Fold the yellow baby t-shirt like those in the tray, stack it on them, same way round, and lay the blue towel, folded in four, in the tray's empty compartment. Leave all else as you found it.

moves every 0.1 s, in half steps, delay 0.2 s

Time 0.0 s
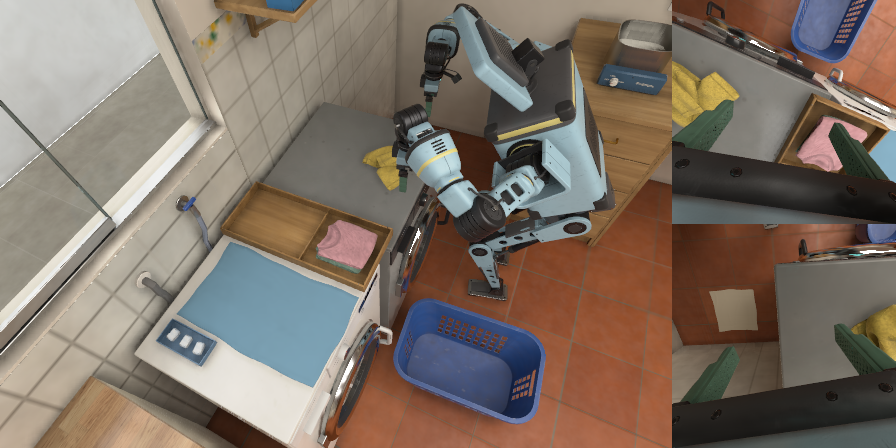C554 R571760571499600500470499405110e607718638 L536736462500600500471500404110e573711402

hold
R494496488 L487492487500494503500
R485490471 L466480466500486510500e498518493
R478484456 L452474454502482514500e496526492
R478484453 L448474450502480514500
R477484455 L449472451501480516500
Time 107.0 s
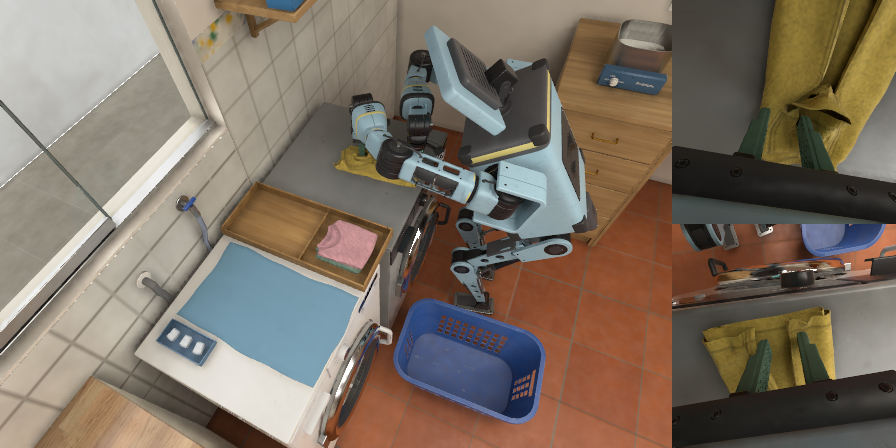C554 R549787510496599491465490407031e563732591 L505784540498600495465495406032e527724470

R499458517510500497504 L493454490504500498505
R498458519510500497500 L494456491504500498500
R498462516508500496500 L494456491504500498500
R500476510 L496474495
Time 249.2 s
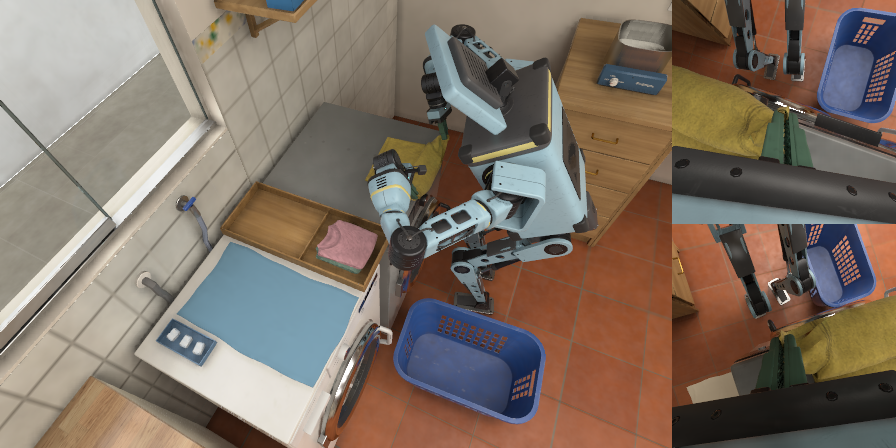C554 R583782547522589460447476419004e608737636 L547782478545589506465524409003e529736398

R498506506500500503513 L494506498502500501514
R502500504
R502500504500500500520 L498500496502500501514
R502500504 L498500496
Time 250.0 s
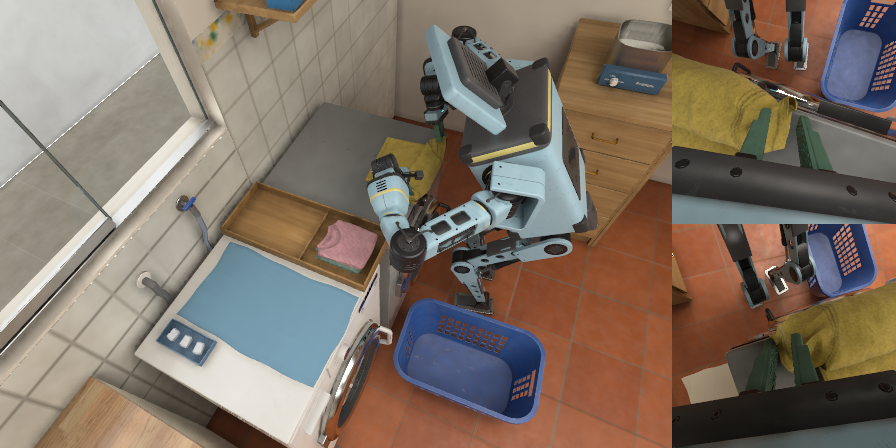C554 R580786550518591462448476418032e611738637 L543786478541591508464524410030e529736397

R496462512506498502500 L488460496496502505500
R495464514506498499500e500474500 L488462496496502505500
R490464513507498500504 L483464499498502506503
R469472511511498506500 L471472518497500510500
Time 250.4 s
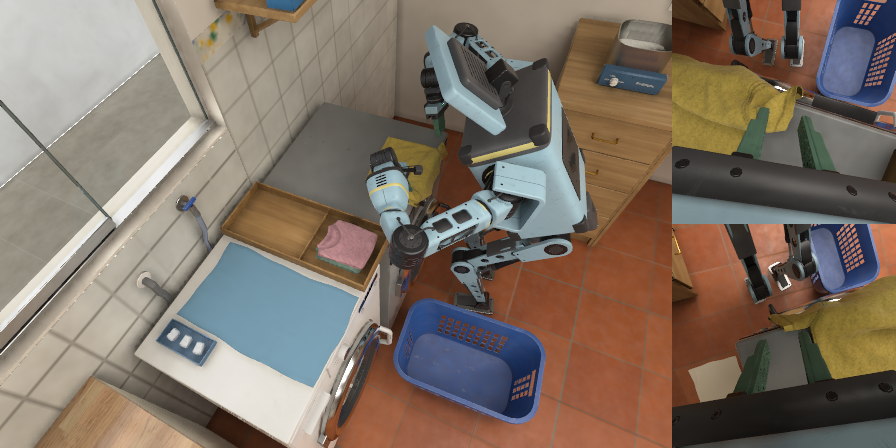C554 R580778552517592465449478417034e611735637 L541779477538592506462521410034e529733398

R444480510514496508500 L461480538498500516500
R432484511516496509500 L454484548497500520500
R430484509517496511503e453474472 L451482548497500520503e482472554
R431482508517498511500 L454482548497500520500e486468552
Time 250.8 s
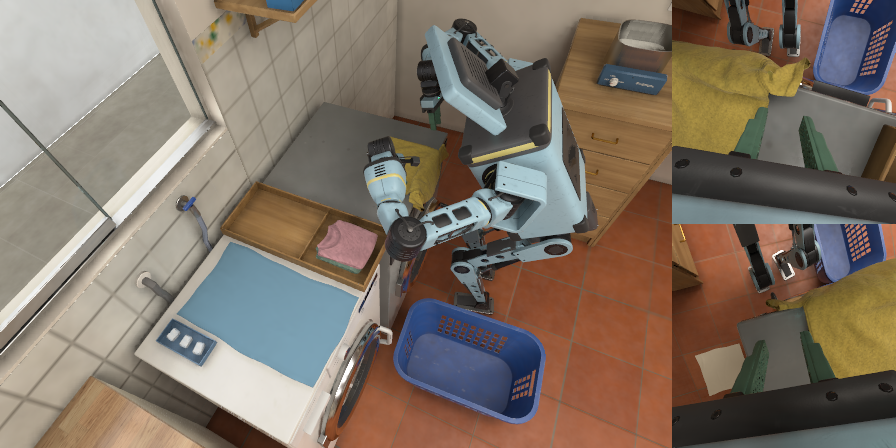C554 R573772555515595473451483414038e606730634 L535772481531595504460517410037e527729403

R431482508517498511500 L454482548497500520500
R432484511517496511500 L454482548498500519500
R430484509519496512503 L452482546498500519504
R430482509519496512500 L452482546499500522500
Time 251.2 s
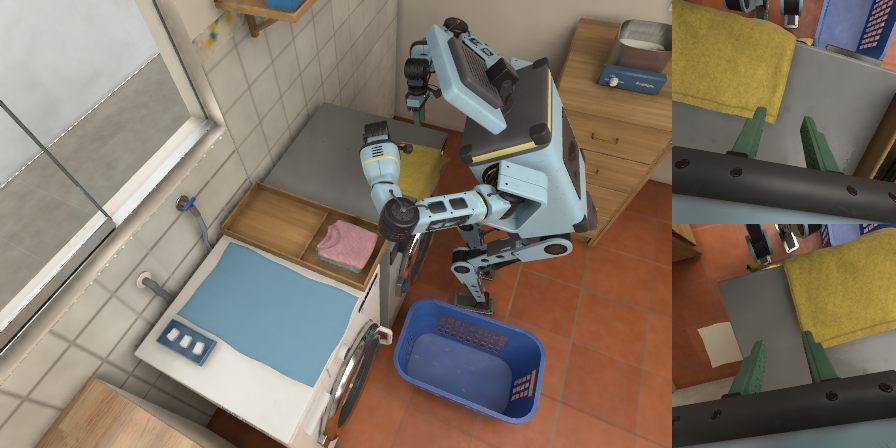C554 R558768557508599485454491412041e596725628 L524768491516599502458508409040e524723415

R436482509517496511500 L456484544497500520500
R461488505 L474490528499500512500
L491496511
hold
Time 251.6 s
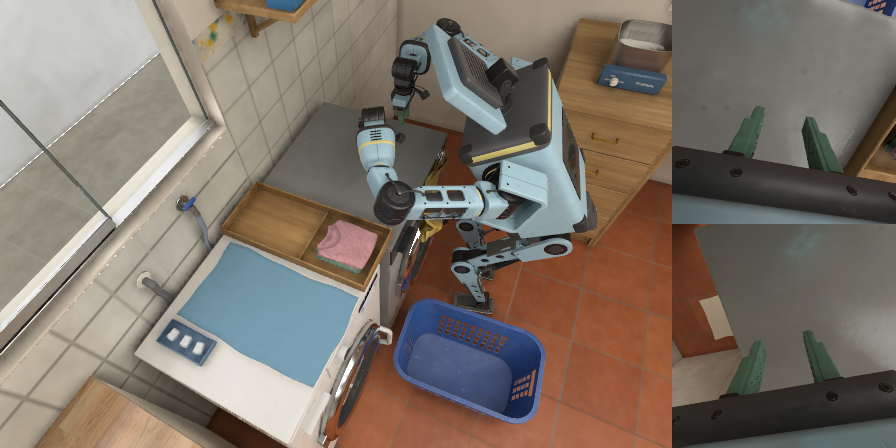C554 R543764559501600499457499410044e588721621 L514764501502600500458501409044e522719426

hold
hold
hold
hold
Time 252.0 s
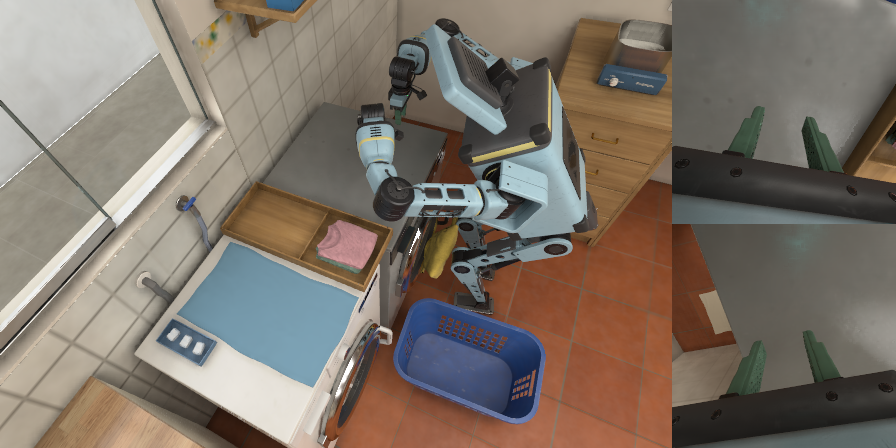C554 R541763560500600500457500410044e587721620 L513764503500600500458500409044e522719427

R500500500
hold
hold
hold
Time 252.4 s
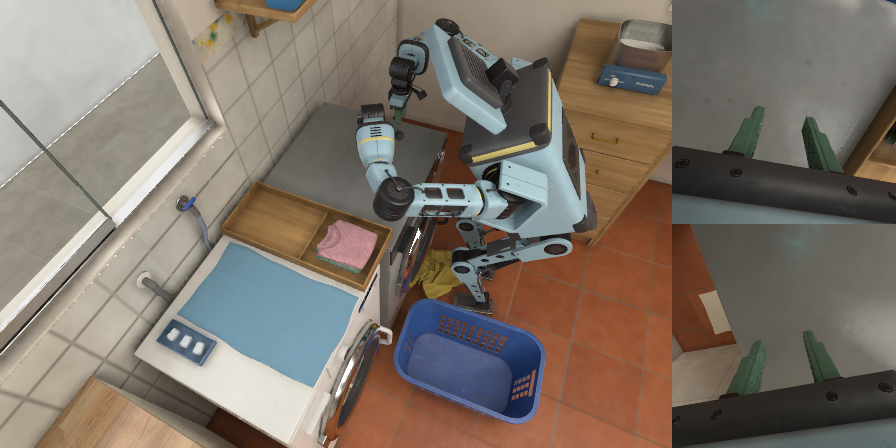C554 R541763560500600500457500410044e587721620 L513764503500600500458500409044e522719427

hold
hold
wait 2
R522502497498500493500e508498506 L522502481496500489500
R548504494495498486500e513498510 L544504463493498477500e503504477
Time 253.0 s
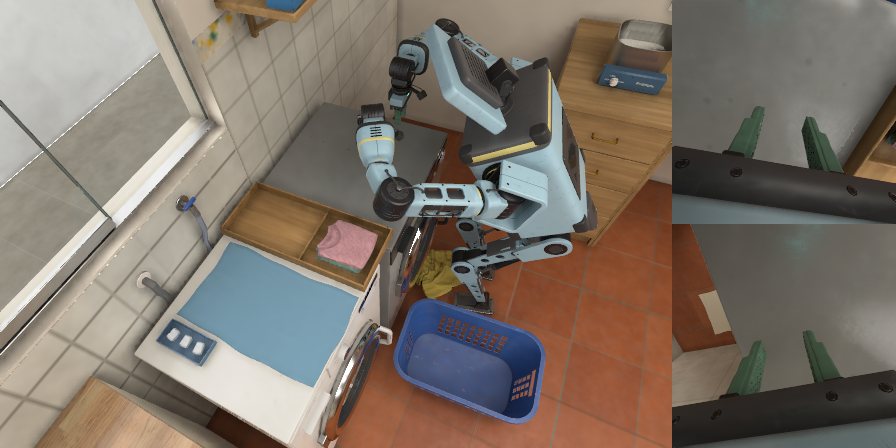C554 R541763560500600500457500410044e587721620 L513764503500600500458500409044e522719427

R558502494495498484500 L554504456491498473500
R556502493495498484500 L554504456491498473500
R555504494495498481500 L553506457490498470500
R555504494495498481500 L551504456490498470500
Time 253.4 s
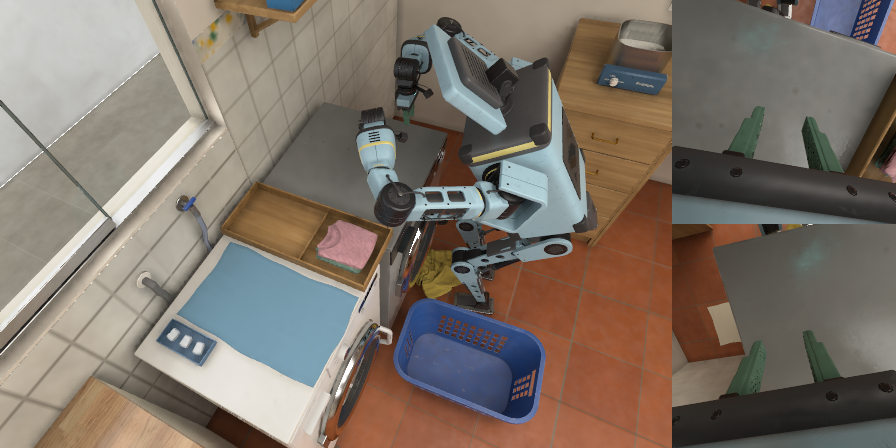C554 R553764558511599496458501409044e590721623 L524765494518598494459502409044e522720422

R556504493493498482500 L551504456489498472500
R558502494493498482500e514504511 L553504457491498473500e505512474
R556502495495498481500 L552502459490498470500e506510472
R555502494495498481500 L550502458490498470500
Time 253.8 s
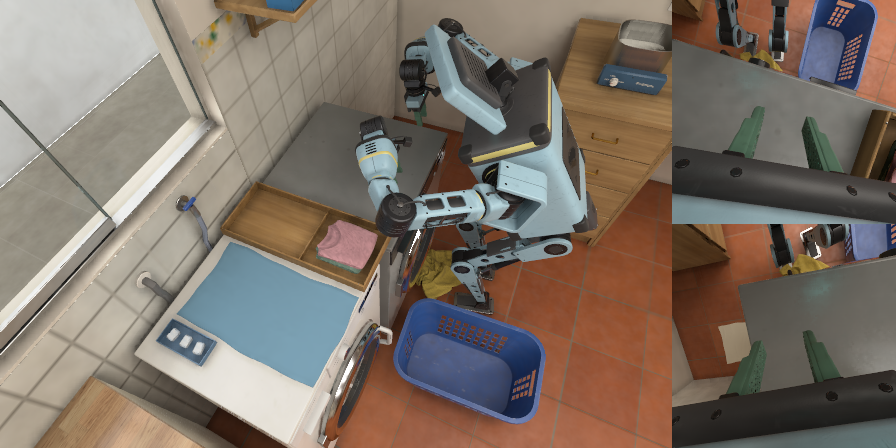C554 R563765557523597492460502408044e591723625 L533766486536592488461504408044e523724417

R555502494493498482500 L550502458492498471500
R556502493493498482500 L552502459491498473500
R556502493495498481500 L552500459489498472500
R552502494495500484500e512502507 L548500461491498473500
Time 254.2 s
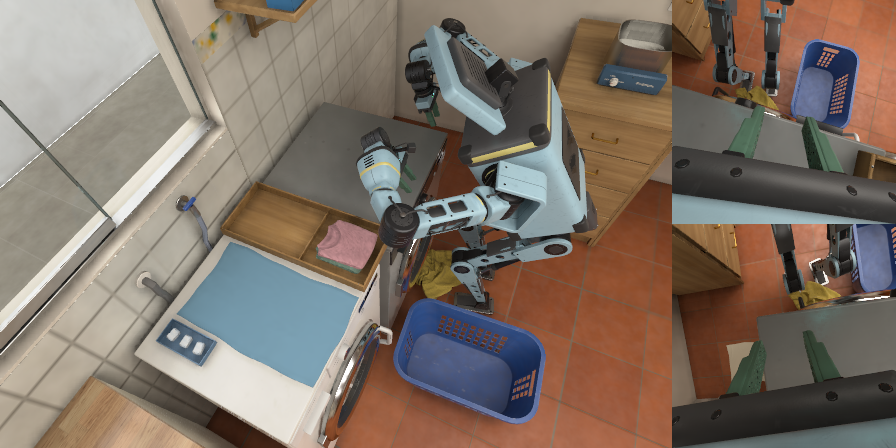C554 R576766555536593488462503408044e594725627 L545766476555582483463506407044e524727411

R531500496497500490500e508498503 L528500476495498484500
L509500492
hold
R499500502
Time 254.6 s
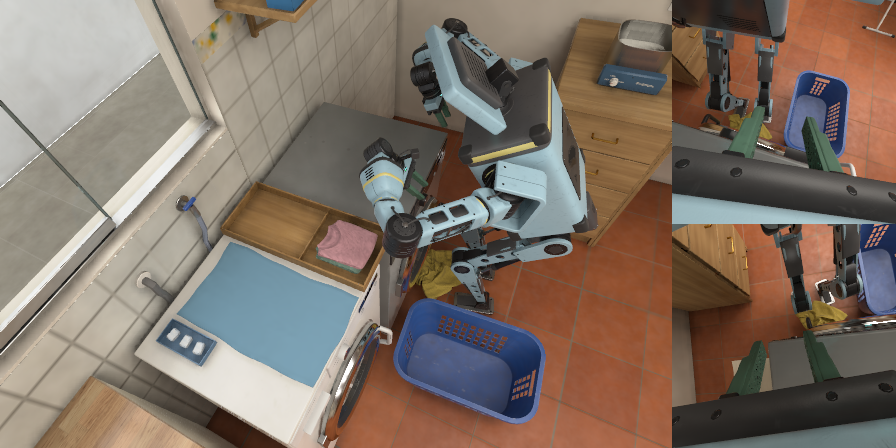C554 R584766554544589486463504407044e597726629 L553766470567571480465506406044e526731405

hold
hold
B497500500
B488500500
L503500500 B476500500
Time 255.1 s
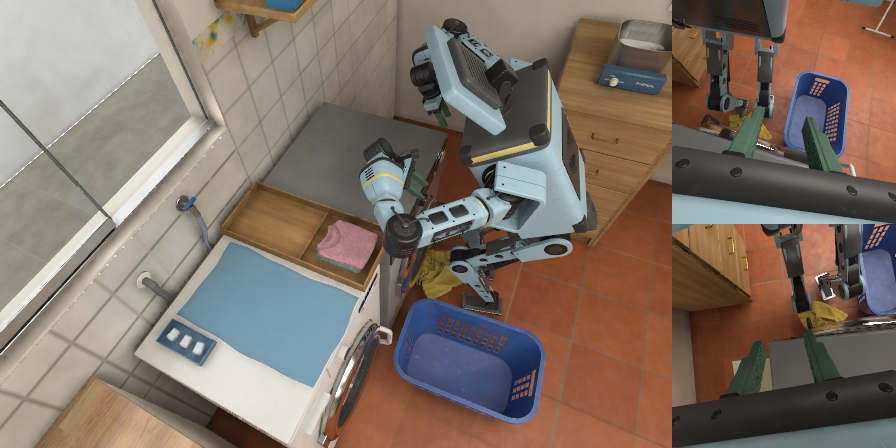C554 R584766554544589486463504407044e597726629 L553766470567571480465506406044e526731405

B464500500
B453500500
B445500500
B440500500
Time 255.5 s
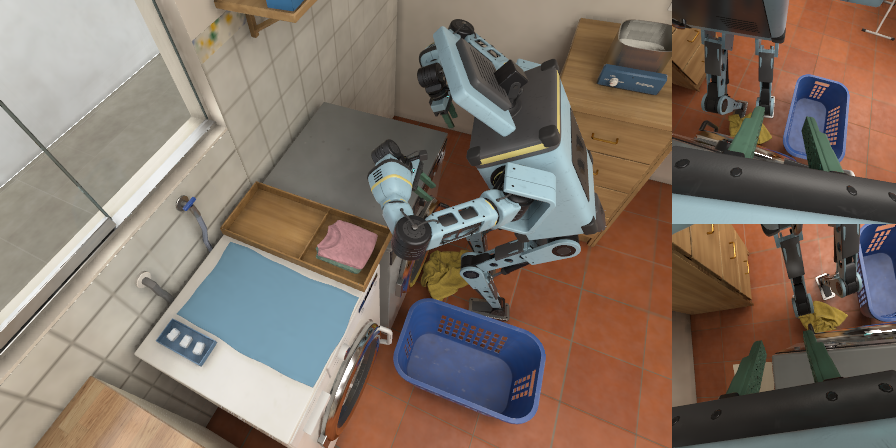C554 R593766552545588486463504407044e605726626 L561766467567571480465506406044e535731402

B437500500
B437500500
B439500500
B444500500
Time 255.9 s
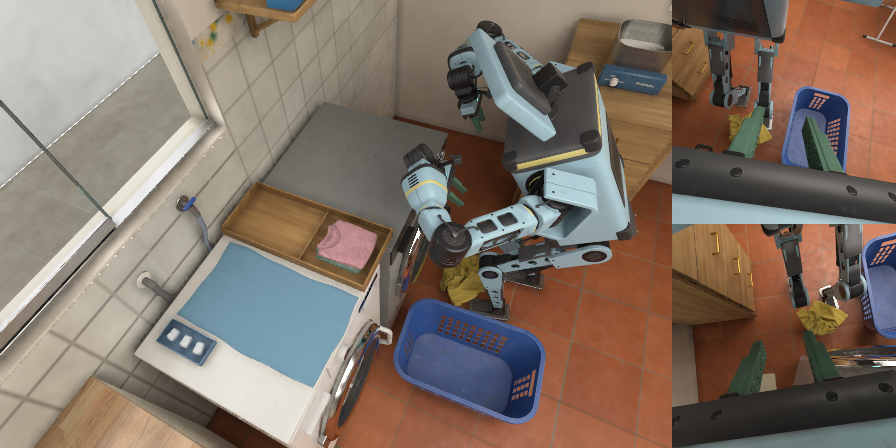C554 R618766544544588486463504407044e630726618 L586766459567571480465506406044e559731395

B452500500
B462500500
B473500500
B485500500
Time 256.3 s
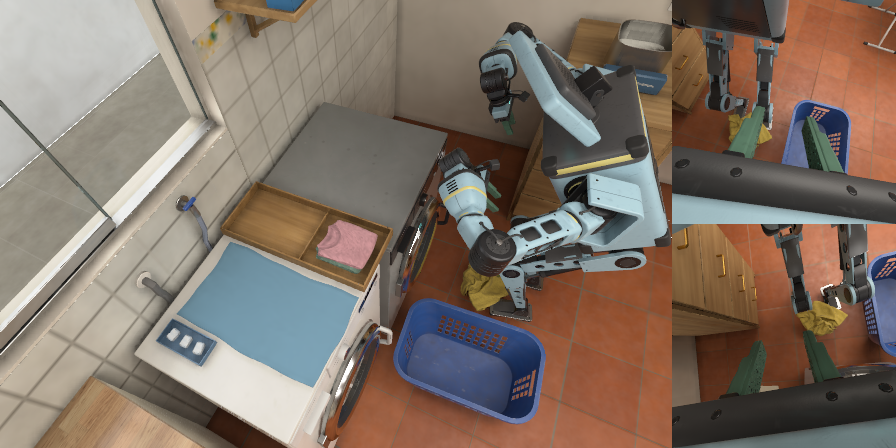C554 R642766536544589486463504407044e654726611 L610766452567571480465506406044e583731387

hold
hold
hold
hold
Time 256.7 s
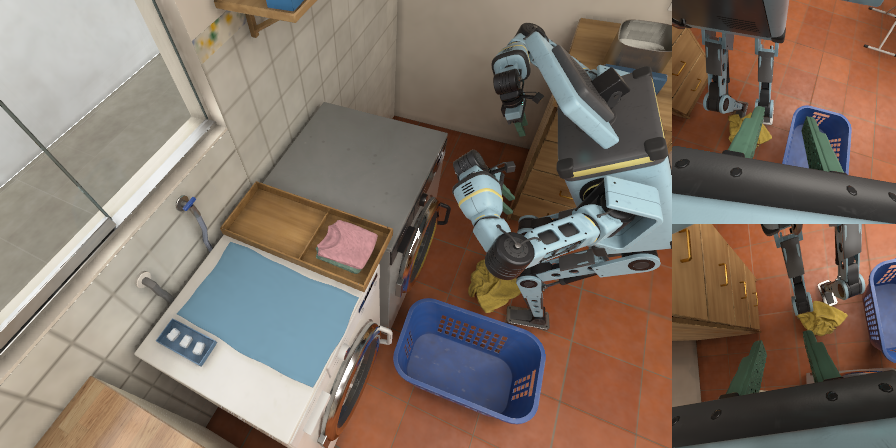C554 R649766534544589486463504407044e661726609 L618766449567571480465506406044e591731385

hold
hold
hold
hold
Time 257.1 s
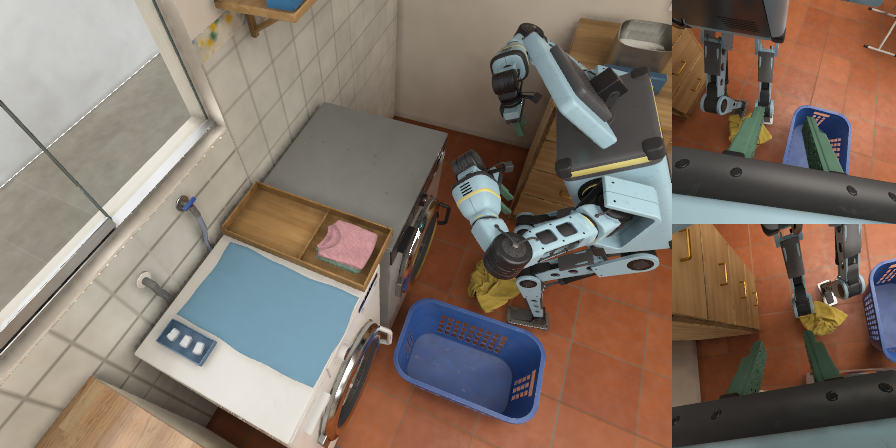C554 R649766534544589486463504407044e661726609 L617766450567571480465506406044e590731385

R500506500e493528500 L500506500e498520503
R500518500e484566501 L500518500e494548501
R500532500e478592499 L500532500e493570502
R498544499e478600496 L500544500e492578504
R498552499e479604494 L500552500500500497500e492580504
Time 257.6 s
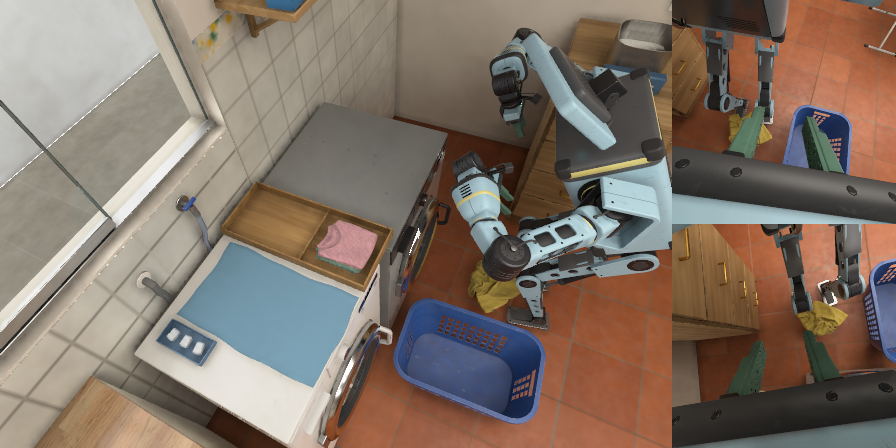C554 R649769534544589486463504407044e658739609 L617769450567571480465506406044e589740385

R500554500e480600493 L500554500e492578504
R500550500e483588492 L499550502e493570502
R500544500e485576493 L500544500e493562502
R500540500e485572493 L500540500e493558502
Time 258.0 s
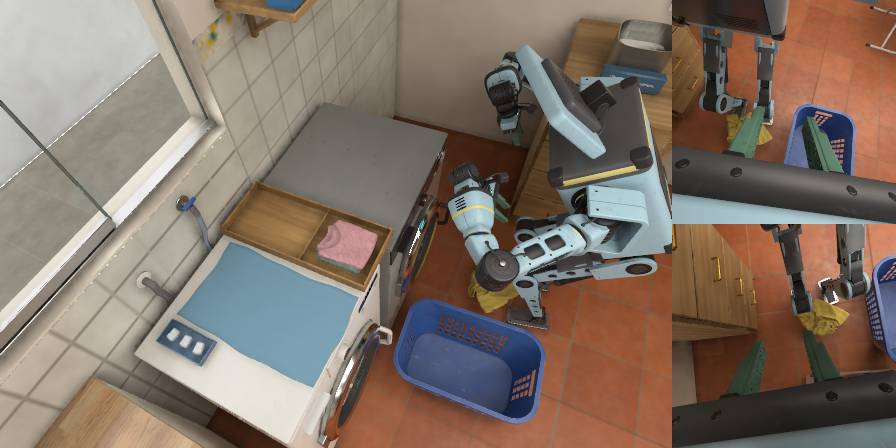C554 R648780534544588486462504407044e654760607 L617781450568570480465506406044e588757386

R500540500e483570492 L500540500e493556502
R500542500e483572492 L500542500e492560504
R500544500e483576489 L500544500e492564504
R500542500e481574488 L500540500e492558504
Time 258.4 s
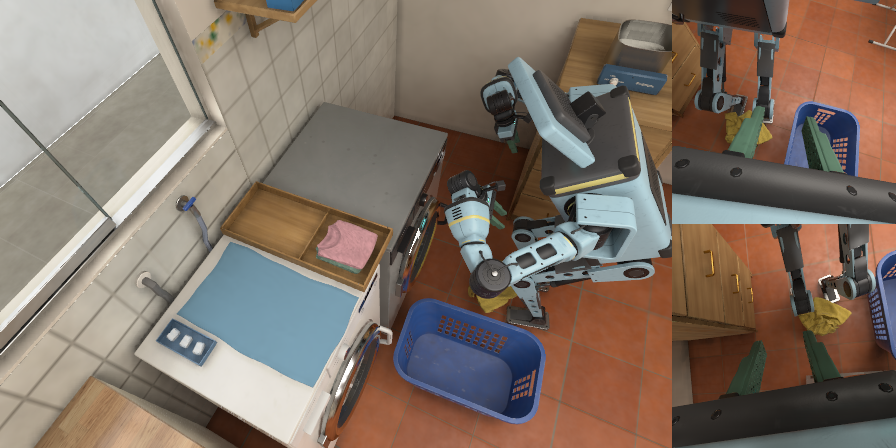C554 R648788534544589486462504407044e652772606 L617789450568571480465506406044e587766386

R501540498e480570487 L500538500e492556504
R501534498e482560491 L500534500e491556506
R500526500e481542495 L501526498e491550506
Re486520499 L503514500502500501500e492534504
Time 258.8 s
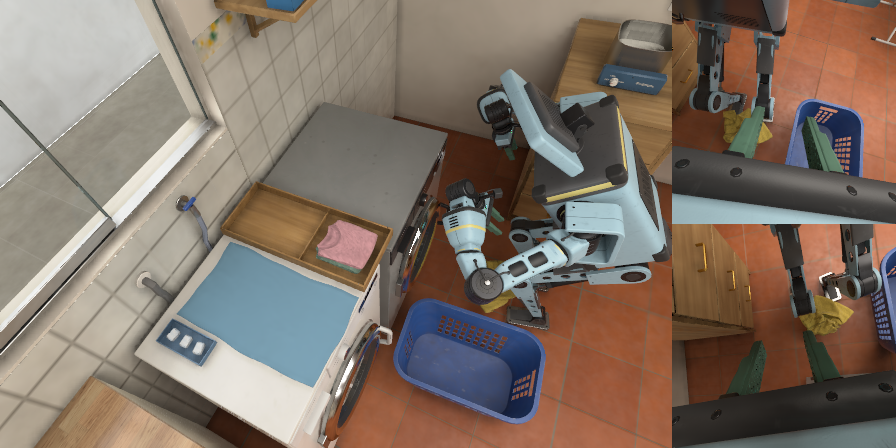C554 R648798534544588486462504407044e648788604 L617798450568571480465506406044e585779387

R502502501 Le498516503
L500498500
hold
hold
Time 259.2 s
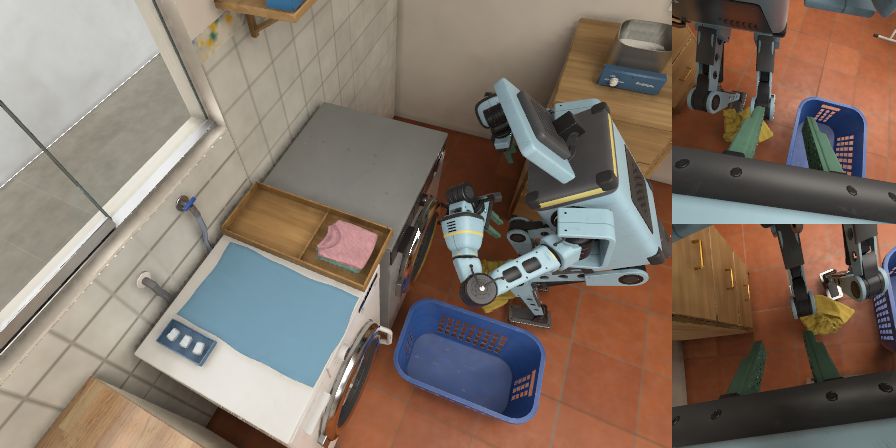C554 R649801534544588486462504407044e645793604 L617801450567571480465507406044e583787388

hold
B495500500
B482500500
B467500500
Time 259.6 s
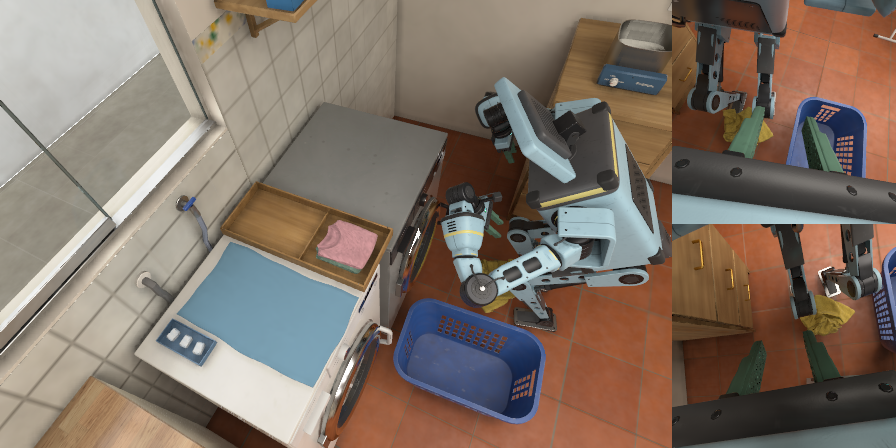C554 R649801534545588486462504407044e645793604 L617801450567571480465507406044e584787388

B460500500
R504500498 B464500500
B478500500
hold
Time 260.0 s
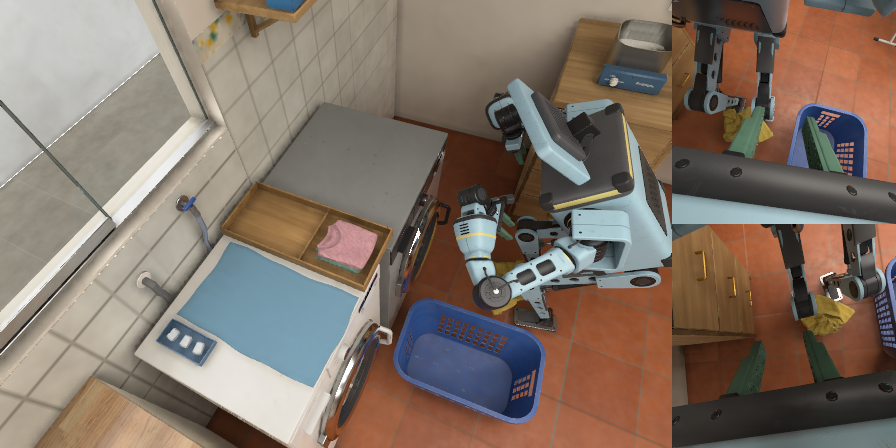C554 R663801530544589486462504407044e660793599 L631801445567571480465507406044e599787383

hold
hold
hold
hold
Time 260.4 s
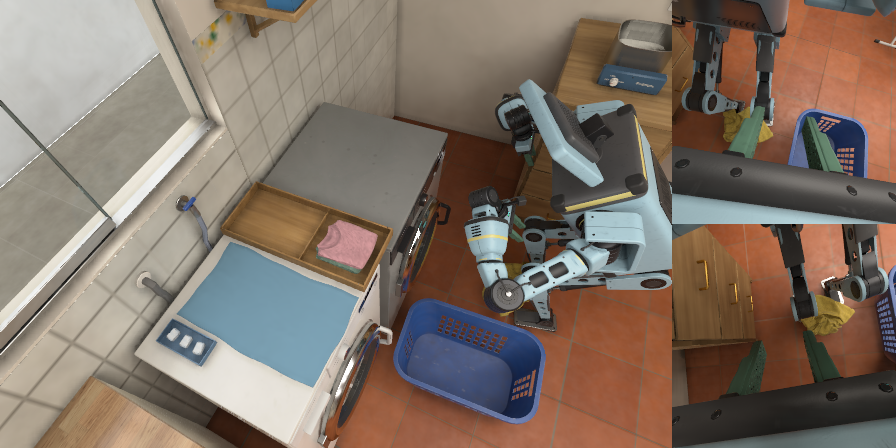C554 R665801529545588486462504407044e662793599 L633801445568571480465507406044e600787383

hold
hold
R500504500 L500504500
R500512500e497514500 L500512500e498520503
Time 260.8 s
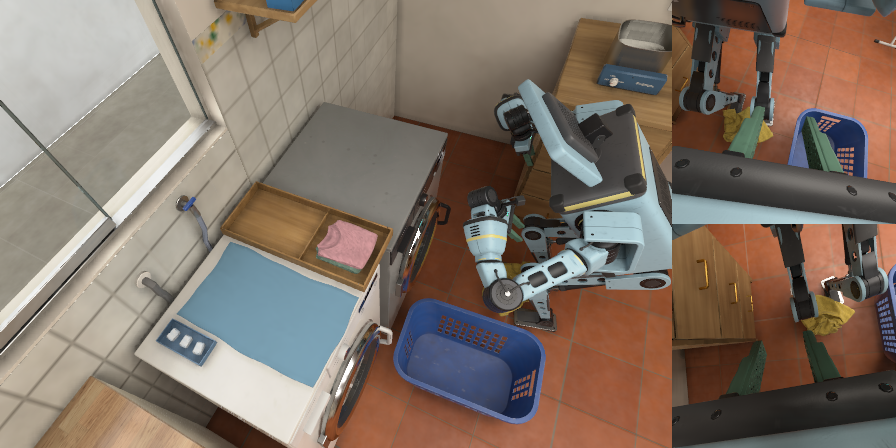C554 R665801529545588486462504407044e662793599 L634801445567571480465507406044e600787383

R499524502e490530500 L500524500e494538505
R497536500e486544499 L497536500e489550504
R497546500e486554499 L497546500498500499500e489556504
R500554500e488562499 L500554500e490560503
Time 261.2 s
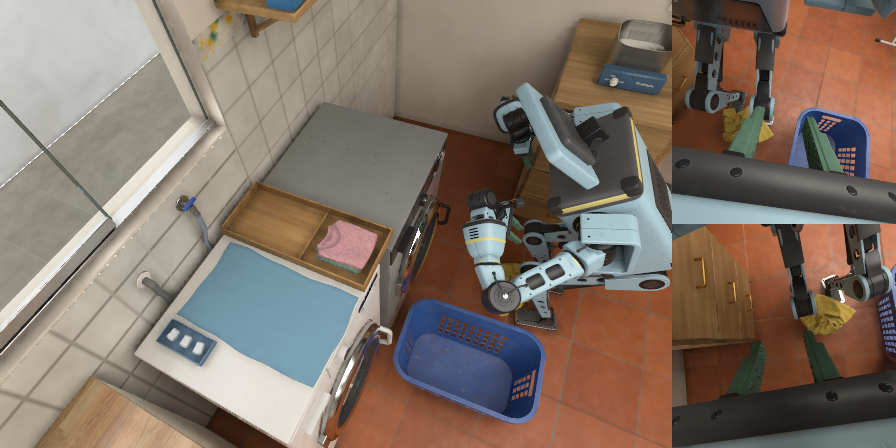C554 R665806529545588486462504407044e660800599 L633806445567571480466506406044e599794384

R500548500500500497500e487558497 L500550500e490556503
R500540500e484552498 L500540500e489548501
R500540500500500500500e482550497 L500538500e489546501
R500538500e481548498 L500538500e489546501
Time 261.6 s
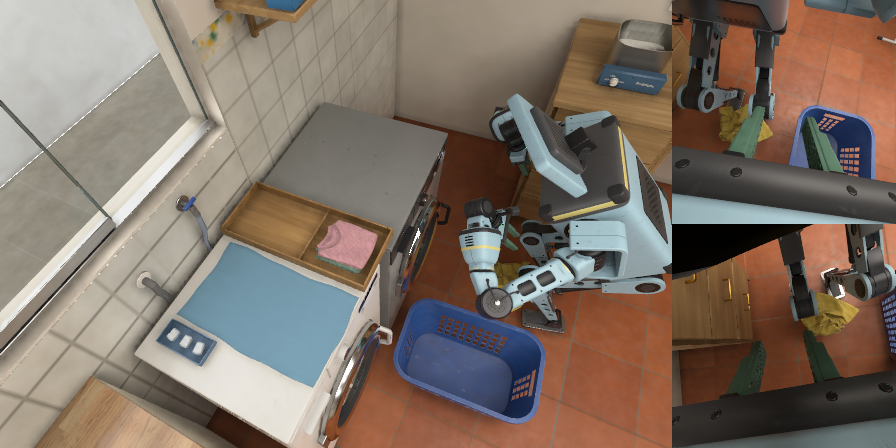C554 R665816529546588486462504407044e658809598 L633816445568571480466506406044e597804384

R500538500e481546498 L500538500e489546501
R500540500e482550497 L500538500e489546501
R499540502e482550497 L500540500e489546501
R496540502e484548498 L500538500e489546501
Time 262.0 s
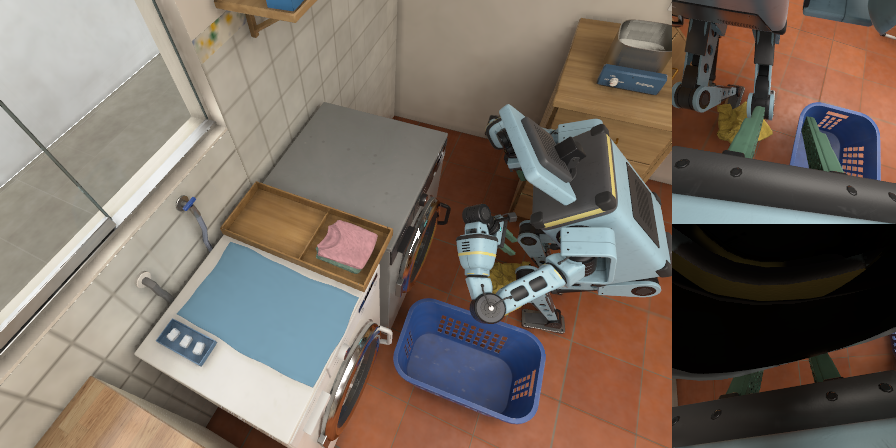C554 R665825529545588486462504407044e655820598 L633825445568571480465506406044e595814385

R494540501500500497500e487546500 L500536500e490544503
R493540502e492544501 L500538500e492542501
R493536502e490538503 L500536500e492538501
R493534502e490536503 L500538500e493538500
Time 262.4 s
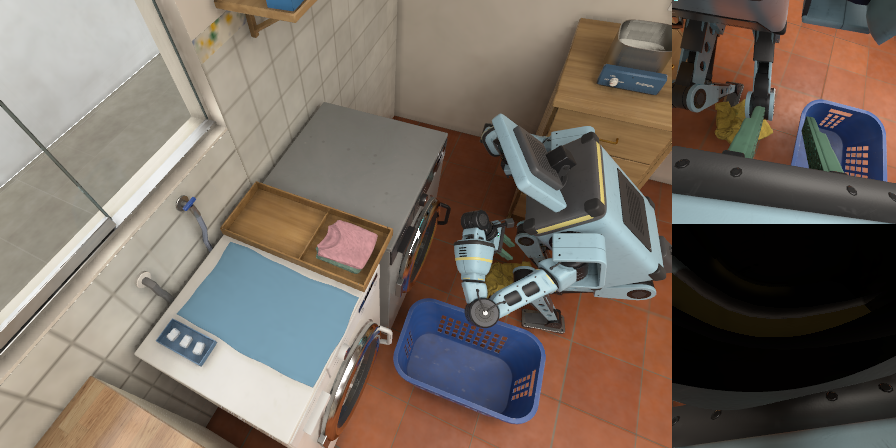C554 R664835530546587485462505407044e651833598 L633834445568571480466506406044e592826385

R494532501498500499500e493532502 L503538500502500501500e496538499
R494524501e493526502 L503536500e496536499
R497514500500500500500e490516500 L500526500e497528500
R500508500 L500514500
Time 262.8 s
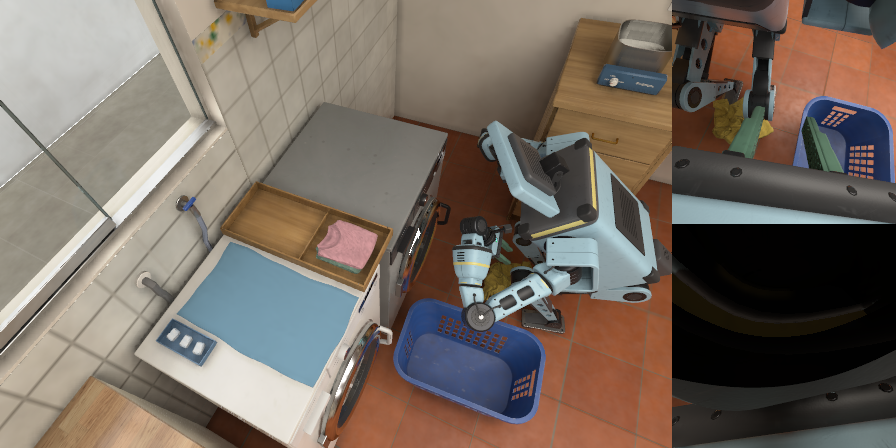C554 R663841530547587485462504407044e650839598 L634841445567571480465506406044e591832385

R500502500 L501506498
hold
hold
R498504503 L498504503502502501500
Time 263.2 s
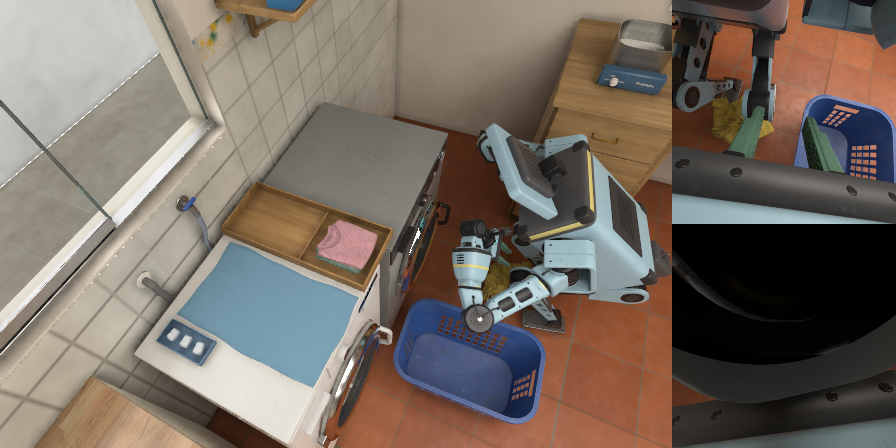C554 R662842530547587485462504407044e648841598 L634844444567571480466507406044e591836385

R485514513502498504500e515488519 L487522510508510506500e495494506
R470524523501496508500e529476535 L475540519516518512500e492484507
R464528528500496510500e535478537 L470548523521522516500e494478508
R463528532501496511500e536482532 L470550523521524516500e494476505
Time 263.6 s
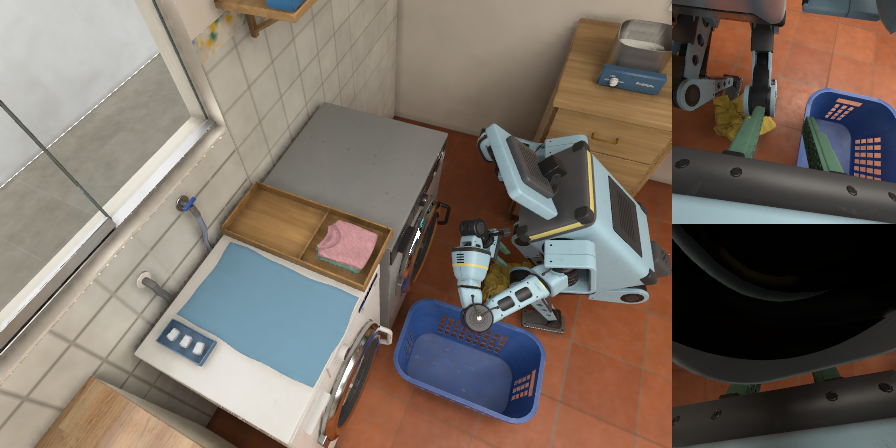C554 R659845533544589486464504407044e652839602 L631849447563575480459510410044e590835386

R463528532501496511500e532486527 L470550523521524516500e494476505
R463528529500494513500e529490522 L469550524521524516500e493476502
R463528529500494513500e525492519 L469550524521524516500e498484503
R463528529501496511500e527488518 L469548524522522517500e498502506
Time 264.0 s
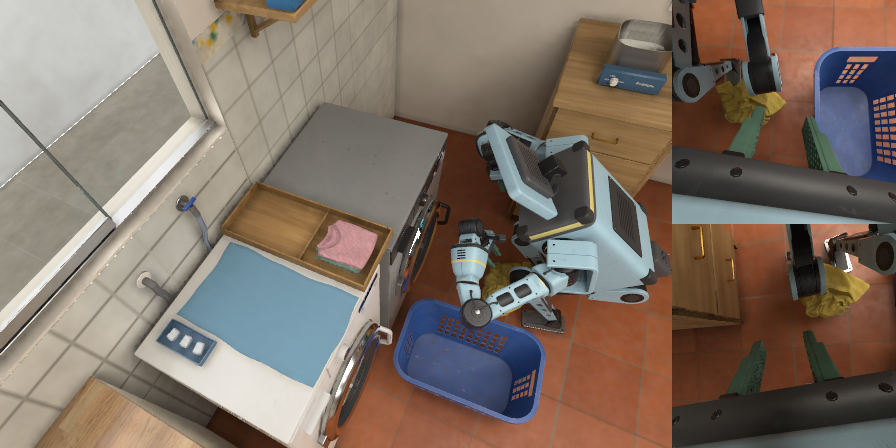C554 R652850539539591488466502406044e657836607 L625858451552583481443517420044e589831387

R463530529501496511500e525484519 L469548524522522517500e502516507
R467526527501496511500e522484514 L472544524519522515500
R479516517e512490507 L483528515511514509500
hold
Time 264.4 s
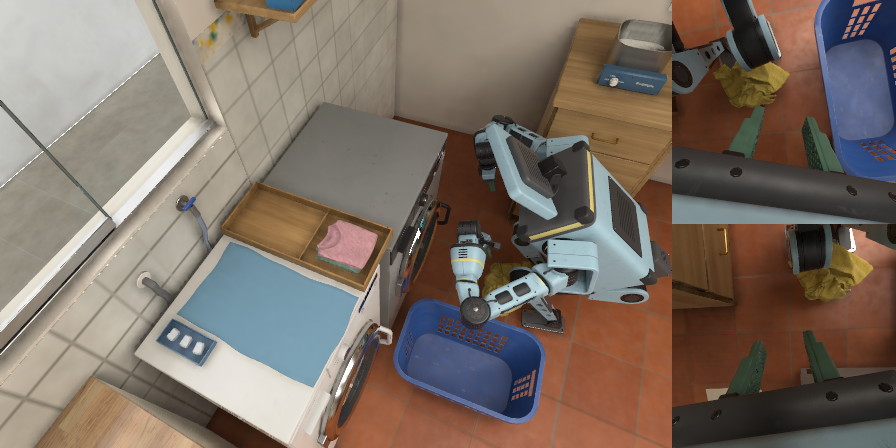C554 R643857546531595491470500405044e664833612 L618870457538592488426522436044e588832389

hold
R500500500
R500506500499498502500 L500504500502502501500
R500532503498488503500e514498508 L503530510505514504500
R504560505495476506500e526492515 L507556518509526504500
